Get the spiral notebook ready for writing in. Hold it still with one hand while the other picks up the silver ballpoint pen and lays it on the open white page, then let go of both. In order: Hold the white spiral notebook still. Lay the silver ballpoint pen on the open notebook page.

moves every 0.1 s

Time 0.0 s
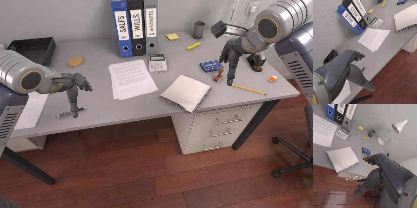C549 R557584360500600500508500600096t515488623i521606624m504606625r487607622l472604602e606575291 L438603344500600500492500400096t515512623i521394624m504394625r487393622l472396602e392600275

R500499499 L500499499
Lm500502500
Li498500500m500519499r500511501l500502501
Li496500500m500544485r500542494l502524507
Li495500500m501556462r502564467l506554496
Lm502542456r503552448l507562468
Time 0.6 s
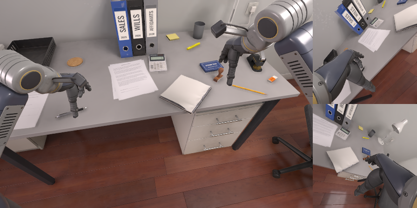C549 R557584360500600500508500600096t515488623i521606624m504606625r487607622l472604602e605575291 L438603344500600500492500400076t515512623i517395624m505447600r488449604l476436606e392600275

Li498500500m502519468r502523454l504538454
Lm501504487r501503475l502512463
Lm501501494l500499483
Lt500499500i500501500m500500495r500500497
R501504501500499500500 L497503501500499500500t500491501i500509501
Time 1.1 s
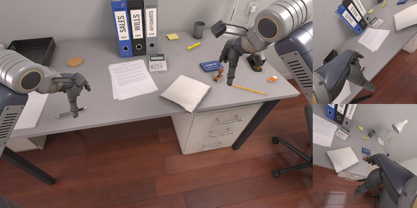C549 R557584360500600500508500600096t515488623i521606624m504606625r487607622l472604602e605575291 L438603344500600500492500400070t515511623i516396624m506457575r490460567l478461561e392600275

R502510504500498500500 L491507503500497500500t500487501i500512501r500500499l501500499
R504520509500496501500 L481514507500494500500t500486500i499515496
R506531514500494502500 L471522511500491500500t500488494i500514490
R507539518500492502500 L465527514500488500500t500487486i501514483
R507543521500491501500e498522491 L461529516501487501500t500489484i501511487e504512484
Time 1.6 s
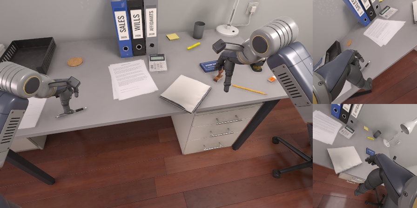C549 R560600368498600499497501600096t515488623i521606624m504606625r487607622l472604602e605584288 L424615350501600499508499400035t516489615i516421612m506456574r490460566l479461560e393606268

R507545522501491501500e497520493 L460531516501487501500t501490488i501510493e503509485
R507545522501492502500e494519495 L460531516501487500500t501488494i501510498
R507544520500492502500e493518496 L462531516501487500500t501490498i501506500
R506543517500491502500e492515498 L465532516500487501500t500496499i500505500
R505539513501492502500 L473533514500488501500i500502500
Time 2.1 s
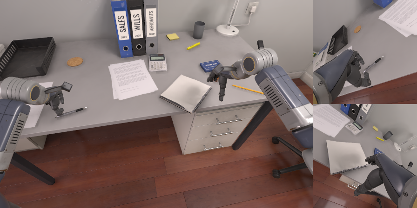C549 R563625379495600498480501598096t515488623i521606624m504606625r487607622l472604602e602594285 L403633360500600499532499405017t517476607i517432608m506457574r490460566l479461560e396610263

R504534508501494501500 L483531511501489500500t500501500
R502527503500495501500 L493526507501492500500t500498500
R501519501500497501500 L499519504501494501500t501497500
R500511500501498501500 L502511502t501496499i501505498m500500499r500500499l500500499
L501504500500499500500t501498500i500501500m500500501r500501500l500500499
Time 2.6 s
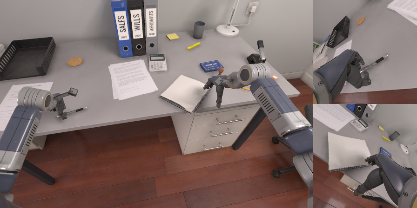C549 R564636381493600498473500596096t515488623i521606624m504606625r487607622l472604602e599599284 L400644363500600500543500410013t517474606i518435607m506457574r490460566l479461559e400615264

Lt500496499i500504499m500500499r500500499
Lt500500501i500498501m500500501r500500501l500500501
hold
Lt500501500
hold
R501498498 L501498499
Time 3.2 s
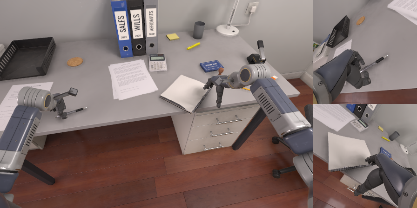C549 R564636381493600498473500596096t515488623i521606624m504606625r487607622l472604602e599599284 L400644363500600500543500410013t517473606i518433608m506457575r490460566l479461560e400615264

hold
hold
R500500499 L501500500
R501506498 L503504505500501500500
R501511498 L505508509500502500500
R501515498 L505511510500502500500
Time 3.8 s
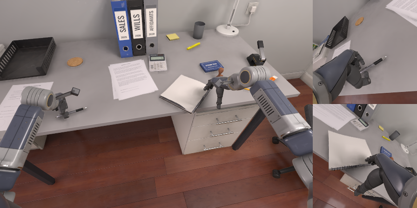C549 R564638380493600498473500596096t515488623i521606624m504606625r487607622l472604602e599600283 L401645365500600500542500409013t517473606i518433608m506457575r490460566l479461560e401614266

R501516498 L504513508501502500500
R501513499 L503512504
R500509499 L501509500
R499507498e500500500 L500507499e499499500
R500507498 L500506499
